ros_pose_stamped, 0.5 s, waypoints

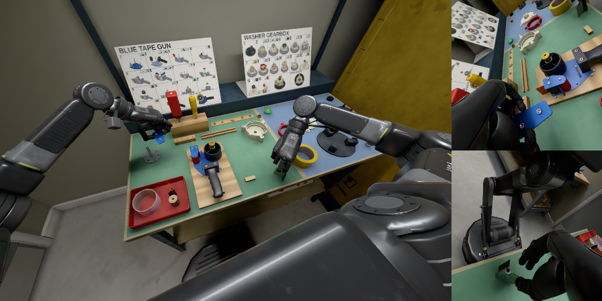R 284 -361 80, 0 0 -100, -61 80 0, 17, tips 15 31 125, 24 63 125, 6 63 125, -10 41 66, -21 39 60. L 537 47 156, 0 0 -100, -19 98 0, 18, tips 16 -24 107, 17 -68 108, 6 -45 65, -10 -42 58, -22 -41 53. Base. Head -22 51. Camera 66 -31 578, 58 -24 -78, -38 -93 0
right_pose: {position: {x: 0.2838, y: -0.3606, z: 0.0796}, orientation: {x: 0.320, y: -0.948, z: -0.002, w: 0.001}}
right_gripper: {position: 0.0172}
right_thumb: {thumb_x: 0.0148, thumb_y: 0.0308, thumb_z: 0.1249}
right_index: {index_x: 0.0235, index_y: 0.0630, index_z: 0.1254}
right_middle: {middle_x: 0.0063, middle_y: 0.0630, middle_z: 0.1252}
right_ring: {ring_x: -0.0098, ring_y: 0.0407, ring_z: 0.0664}
right_little: {little_x: -0.0209, little_y: 0.0388, little_z: 0.0597}
left_pose: {position: {x: 0.5373, y: 0.0470, z: 0.1558}, orientation: {x: -0.096, y: 0.995, z: 0.000, w: 0.001}}
left_gripper: {position: 0.0178}
left_thumb: {thumb_x: 0.0164, thumb_y: -0.0236, thumb_z: 0.1068}
left_index: {index_x: 0.0173, index_y: -0.0679, index_z: 0.1078}
left_middle: {middle_x: 0.0064, middle_y: -0.0449, middle_z: 0.0651}
left_ring: {ring_x: -0.0097, ring_y: -0.0424, ring_z: 0.0580}
left_little: {little_x: -0.0217, little_y: -0.0411, little_z: 0.0528}
base: {forward: 0.0000, left: 0.0000, turn_left: 0.000}
head: {pan: -0.388, tilt: 0.885}

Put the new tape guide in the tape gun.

right_pose: {position: {x: 0.2858, y: -0.3612, z: 0.0462}, orientation: {x: 0.315, y: -0.949, z: 0.000, w: -0.002}}
right_gripper: {position: 0.0174}
right_thumb: {thumb_x: 0.0148, thumb_y: 0.0306, thumb_z: 0.1249}
right_middle: {middle_x: 0.0063, middle_y: 0.0631, middle_z: 0.1252}
right_ring: {ring_x: -0.0099, ring_y: 0.0407, ring_z: 0.0666}
right_little: {little_x: -0.0211, little_y: 0.0393, little_z: 0.0595}
left_pose: {position: {x: 0.5374, y: 0.0468, z: 0.1559}, orientation: {x: -0.096, y: 0.995, z: 0.000, w: 0.001}}
left_gripper: {position: 0.0138}
left_thumb: {thumb_x: 0.0174, thumb_y: -0.0256, thumb_z: 0.1048}
left_index: {index_x: 0.0180, index_y: -0.0633, index_z: 0.1061}
left_middle: {middle_x: 0.0065, middle_y: -0.0449, middle_z: 0.0650}
left_ring: {ring_x: -0.0098, ring_y: -0.0426, ring_z: 0.0579}
left_little: {little_x: -0.0215, little_y: -0.0411, little_z: 0.0528}
base: {forward: -0.0001, left: -0.0002, turn_left: 0.000}
